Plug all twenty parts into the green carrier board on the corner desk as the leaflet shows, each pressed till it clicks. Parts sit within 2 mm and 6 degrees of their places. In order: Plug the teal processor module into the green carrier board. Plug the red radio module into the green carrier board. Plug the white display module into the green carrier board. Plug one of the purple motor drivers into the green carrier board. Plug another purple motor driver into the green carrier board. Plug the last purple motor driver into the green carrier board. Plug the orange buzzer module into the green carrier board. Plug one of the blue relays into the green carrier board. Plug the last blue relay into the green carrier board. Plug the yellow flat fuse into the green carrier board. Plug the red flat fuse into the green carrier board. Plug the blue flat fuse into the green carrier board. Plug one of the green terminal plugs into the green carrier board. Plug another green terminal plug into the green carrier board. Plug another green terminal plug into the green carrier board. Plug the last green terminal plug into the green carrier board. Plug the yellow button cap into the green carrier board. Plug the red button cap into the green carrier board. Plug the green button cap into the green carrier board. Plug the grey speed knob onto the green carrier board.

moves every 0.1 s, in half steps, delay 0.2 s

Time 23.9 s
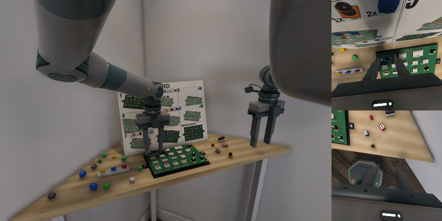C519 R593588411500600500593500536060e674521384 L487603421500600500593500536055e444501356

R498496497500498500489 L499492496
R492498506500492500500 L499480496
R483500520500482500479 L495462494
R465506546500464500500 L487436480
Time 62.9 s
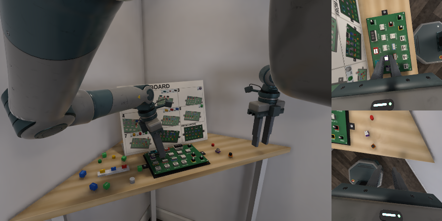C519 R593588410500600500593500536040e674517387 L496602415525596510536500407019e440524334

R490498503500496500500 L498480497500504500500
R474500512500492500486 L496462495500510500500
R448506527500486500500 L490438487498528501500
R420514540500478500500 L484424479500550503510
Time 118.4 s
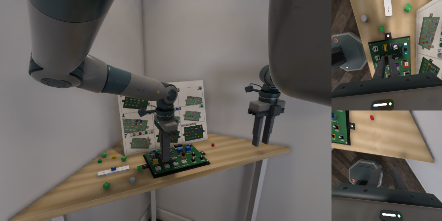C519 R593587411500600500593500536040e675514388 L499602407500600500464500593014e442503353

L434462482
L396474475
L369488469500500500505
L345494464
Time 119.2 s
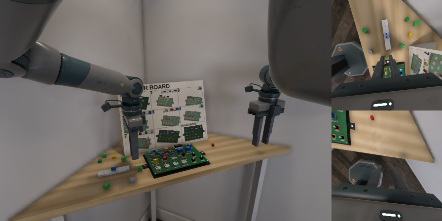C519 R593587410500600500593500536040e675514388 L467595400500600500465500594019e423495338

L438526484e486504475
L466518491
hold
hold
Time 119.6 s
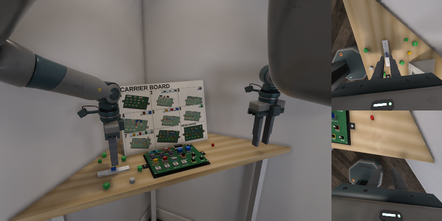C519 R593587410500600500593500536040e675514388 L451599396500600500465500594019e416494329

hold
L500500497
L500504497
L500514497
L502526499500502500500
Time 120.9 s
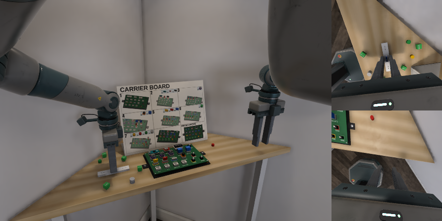C519 R593587410500600500593500536040e675514388 L450606396500600500466500594014e418497329

hold
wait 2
L500482497
L504462499
L518438504
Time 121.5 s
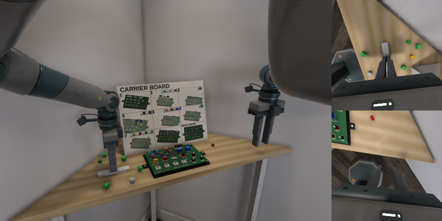C519 R593587410500600500593500536040e675514388 L450606396500600500466500594005e418497329

L539426508
L569436515
L597460522500498500500
L622482529
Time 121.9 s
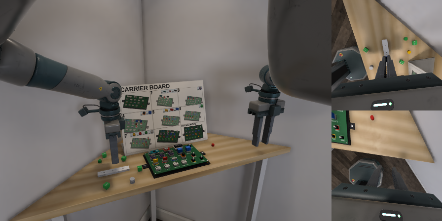C519 R593587410500600500593500536040e675514388 L454596397500600500466500594005e416493329

L636492531e566516578
L645496533
L645498533
L644498534
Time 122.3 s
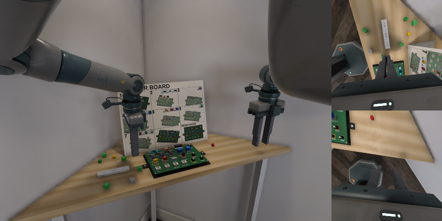C519 R593587411500600500593500536040e675514388 L474593402500600500465500594005e423494339

L636500531502498499500
L618508527
L593520520
L561526511
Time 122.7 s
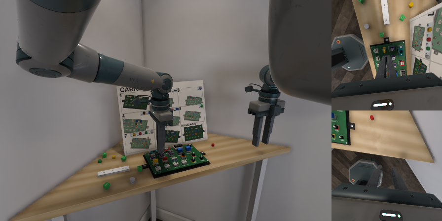C519 R593587411500600500593500536040e675514388 L498593408500600500465500594005e437498352

L535526506
hold
L504508499
hold
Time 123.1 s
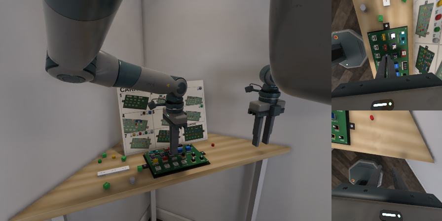C519 R593588411500600500593500536040e675514388 L508598411500600500464500593005e447502358

hold
hold
L499506498
L499512498
L498518497
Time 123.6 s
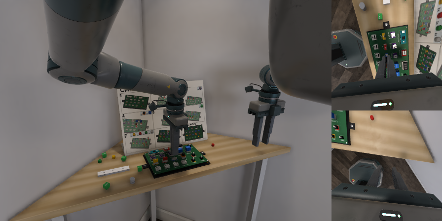C519 R593587411500600500593500536040e675514388 L509598411500600500464500593005e448503358

L499518496
L495514494
L494510492
L494508492
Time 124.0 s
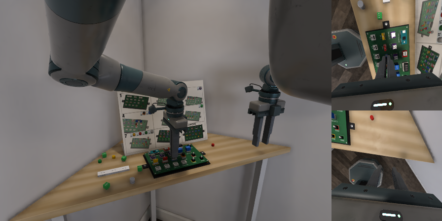C519 R593587411500600500593500536040e675514388 L509601411500600500464500593005e449504358

L497508492498500501500
L504510495
L508510497
L506512495
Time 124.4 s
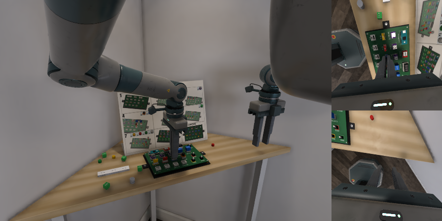C519 R593587410500600500593500536040e675514388 L508601411500600501464499593005e448504357

L502514493
hold
L500512493
hold
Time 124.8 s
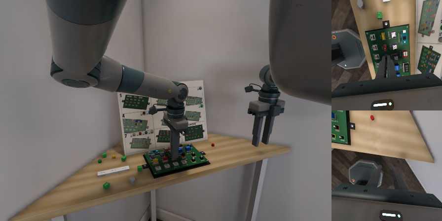C519 R593587410500600500593500536040e675514388 L509602411499600500464499593005e450505358

hold
L501502494
L499498496499500498510
L499496496499500498509
hold
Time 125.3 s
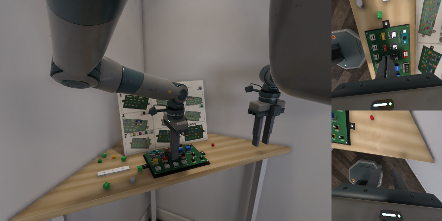C519 R593587410500600500593500536040e675514388 L509603411499600501464499593005e450505358

hold
L498494497
L495482496500498500500
L488466491500496500500
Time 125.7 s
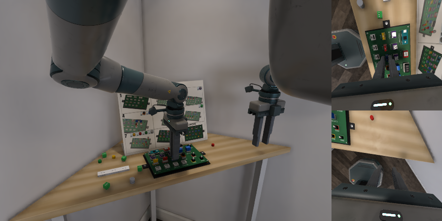C519 R593587411500600500593500536040e675514388 L509602411500600500464500593014e449505357

L471458482500488500500
L450462467500482500500
L421474449500472500500
L399486436500464500507
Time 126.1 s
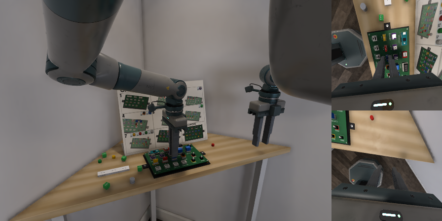C519 R593587411500600500593500536040e675514388 L507598410500600500462500593014e447503357

L382496426500460500500e403486418
L375498421500458500506
L373498418500458500500
L373498418500456500500
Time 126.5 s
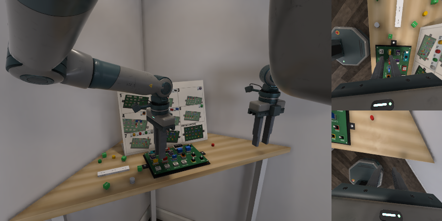C519 R593587410500600500593500536040e675514388 L492595401500600500445500584021e432500346

L373500418499456498500
L374502419499458498500
L385510427500460500500
L403520438498466501500
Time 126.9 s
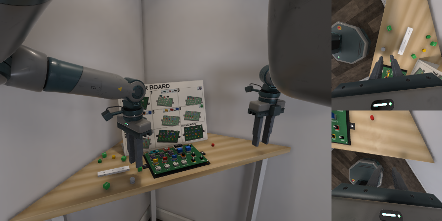C519 R593587410500600500593500536040e675514388 L471595387500600501426500567027e417498328

L429526453498474501500e475494446
L453524471500482500500
L475518484
hold
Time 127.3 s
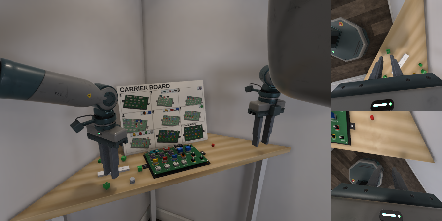C519 R593587410500600500593500536040e675515388 L453598376500600500414500551027e409496313

hold
L500498497
hold
hold
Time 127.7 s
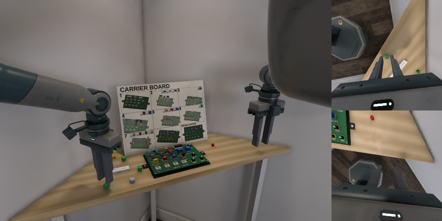C519 R593587410500600500593500536040e675515388 L450600374500600500412500547027e408496310

hold
hold
L502498499
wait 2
L502500499
L502504499500498500500
L502516499
L502528499500496500500
L502532499
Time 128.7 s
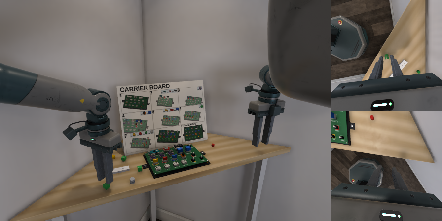C519 R593587410500600500593500536040e675515388 L450601374500600500412500547027e408496310

L502528499
L499518498
hold
hold
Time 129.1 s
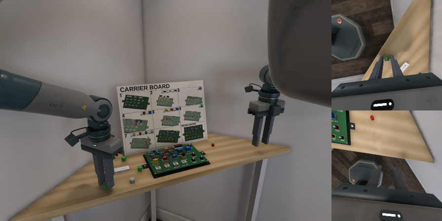C519 R593587410500600500593500536040e675515388 L451606374500600500411500545027e409499311

L502498499500500500473
hold
hold
hold
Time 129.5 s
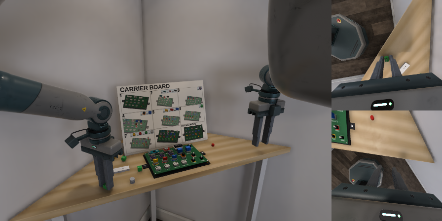C519 R593587410500600500593500536040e675515388 L450607374500600500411500545015e409499311

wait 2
L506482501500490500500
L514464505500478500500
L526436511500454500500
L540424517500432500500
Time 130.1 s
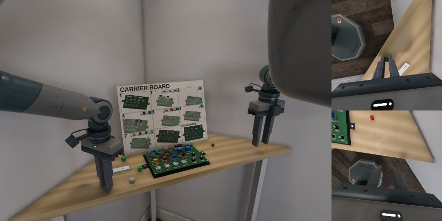C519 R593587410500600500593500536040e675515388 L451606374500600500410500544014e410499311

L554434525500410500500
L567458529500394500500e526518541
L572480533500386500500
L575492533500384500500
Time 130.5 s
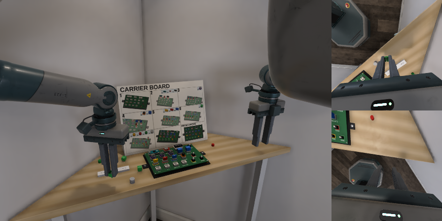C519 R593587410500600500593500536040e675515388 L456595377500600500401500511014e409498312

L575496533500384500500
L575498533500382500500
L574498535501382502500
L574500535501382502500e558550544
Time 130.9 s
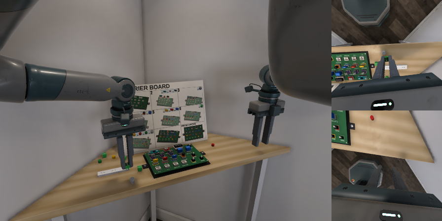C519 R593587411500600500593500536040e675514388 L468593383500600500415500448014e416504320

L576498535501382502500e561548544
L574500535500384500500e563550540
L567510529500392500500e562552533
L556520525502404499500
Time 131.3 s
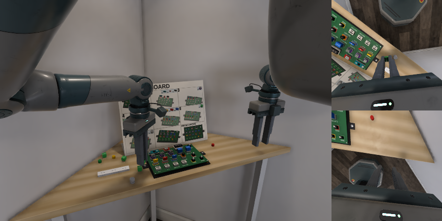C519 R593587410500600500593500536040e675514388 L481593390500600500467500405014e425513327

L542526519503426500500
L528526511503450500500
L514518505500474500500
L506508501500488500500
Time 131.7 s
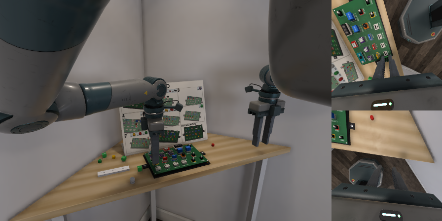C519 R593588411500600500593500536040e675515388 L491596395500600500524500403014e435521331

hold
hold
hold
hold
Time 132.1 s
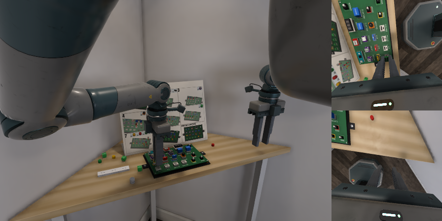C519 R593587411500600500593500536040e675514388 L493598395500600500536500407014e437524331

hold
L498498497
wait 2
L498506497
L498514497
L499520496
L499518496
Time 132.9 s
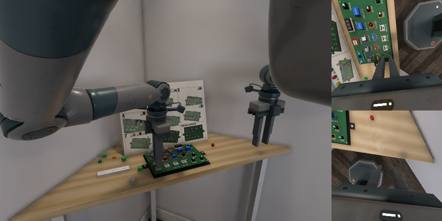C519 R593587410500600500593500536040e675514388 L493599395500600500536500407014e437524331

L496514495
L492510493
L494510492
L498510494
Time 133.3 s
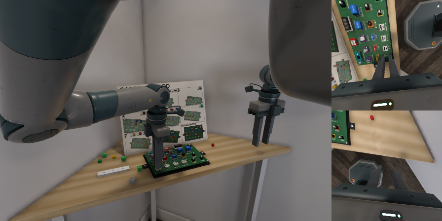C519 R593587410500600500593500536040e675514388 L493601395500600500536500407014e438525331

L502510496
L508512497
L505514496
L501516494
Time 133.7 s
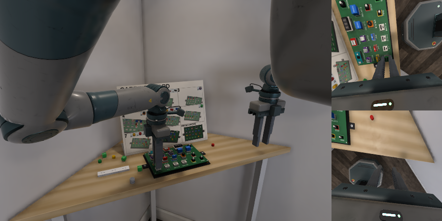C519 R593587410500600500593500536040e675514388 L493601395500600500536500407014e438525330

hold
L500512493
hold
hold
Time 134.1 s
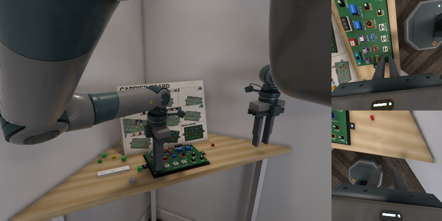C519 R593588410500600500593500536040e675515388 L493603395500600501536501407014e438526330

L499502496
L499498496499500498510
L498496497499500498508
L498496497
hold
L499494498
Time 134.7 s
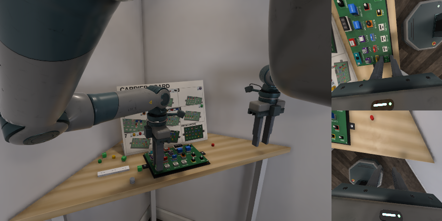C519 R593588411500600500593500536040e675515388 L493603395500600500536500407022e438526330

L499482498
L497468500
L490460503500508503500
L478462507498518504500
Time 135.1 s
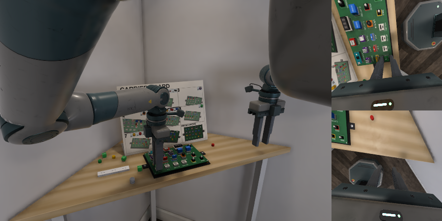C519 R593587410500600500593500536040e675514388 L493602395500600500536500407022e438525330

L453474518499538508500
L426486531497556512507
L394494545499576518500
L371498555500590520500e464434519
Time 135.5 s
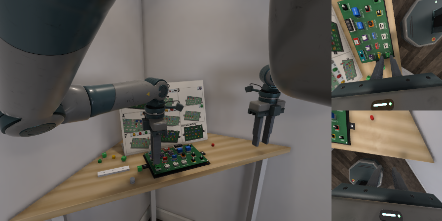C519 R593587410500600500593500536040e675514388 L490596396498600500527500404022e436522332

L357498560504600522500
L351496562507602522500
L351496562511604522500
L354498562513602520500
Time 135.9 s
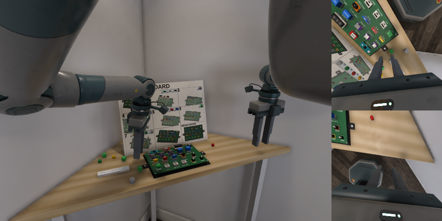C519 R593587411500600500593500536040e675514388 L470595405488599503479500402029e430511335

L369504556515596516500
L388510547515584514500
L416518535513564508500
L444520522509544506500
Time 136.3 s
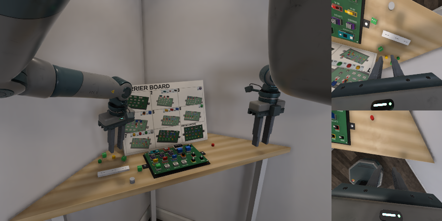C519 R593587410500600500593500536040e675514388 L446596416482597518428500430029e422503331

L471514512507524502500
hold
hold
hold
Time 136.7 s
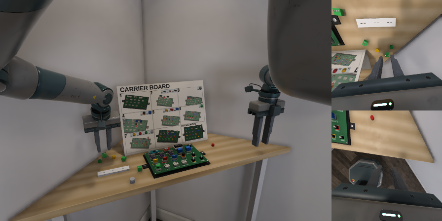C519 R593587410500600500593500536040e675514388 L434599421486595528410500456029e418502327

hold
hold
L502500499
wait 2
L502498499
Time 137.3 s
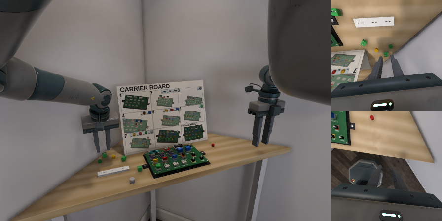C519 R593587410500600500593500536040e675514388 L434599421486595529410500457029e418502326

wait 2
L502500499
L502502499
L500516497
L500528497e511512512
L502534496
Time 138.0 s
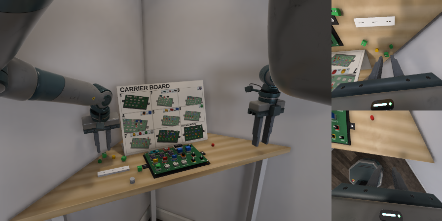C519 R593587410500600500593500536040e675514388 L434600421486595529410500457029e418502327

L502530496
L500518497
L500508497
hold
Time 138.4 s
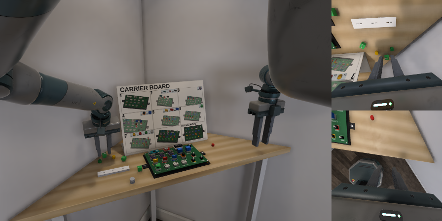C519 R593587410500600500593500536040e675515388 L434605421486595529410500457029e420504328

L502498499500500500471
hold
hold
hold
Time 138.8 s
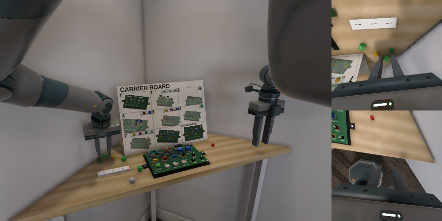C519 R593587410500600500593500536040e675515388 L434606421486595529410500457027e420505328

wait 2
L506482495500510500500
L515462494500522500500
L530436487500546500500
L548424481500570500500
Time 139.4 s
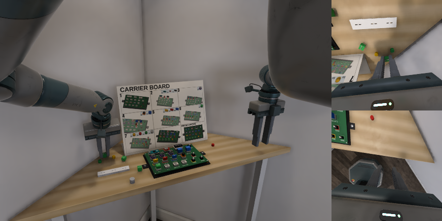C519 R593587410500600500593500536040e675515388 L434606421486595529409500457016e420505328

L566434475500594500500
L580458470499610498500e477456492
L586480468499618498500e488466504
L589492468499620498500
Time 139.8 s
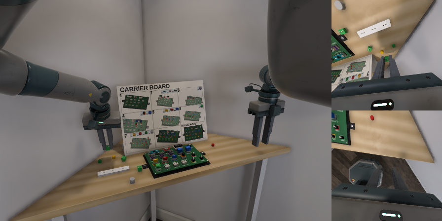C519 R593587410500600500593500536040e675515388 L441595419496594533400499491016e414497324

L589498468499618498500
L590498470499618498500
L590498467499618498500
L592498469499622498500
